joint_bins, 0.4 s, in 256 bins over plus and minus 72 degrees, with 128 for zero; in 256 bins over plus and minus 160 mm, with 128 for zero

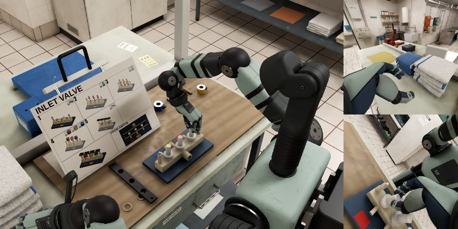R joints 131 -4 -6 79 -75 -85 -112, 427 -158 118, 1 1 -100, -100 -3 -1, 13, tips 12 25 104, 20 50 106, 6 51 106, -8 34 55. L joints 167 81 52 115 84 17 14, 480 440 269, 63 -31 -71, -45 -89 0, 44, tips 13 -11 104, 19 -67 105, 5 -68 105, -8 -33 56. Torso joints 703. Camera -71 648 1060, 43 -59 -68, -81 -59 0

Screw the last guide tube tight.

137 144 127 145 149 156 157 0 129 137 125 127 124 127 127 126 126 128 128 126 128 128 128 128 128 128 128 140 128 128 128 128 128 128 128 128 128 128 128 128 128
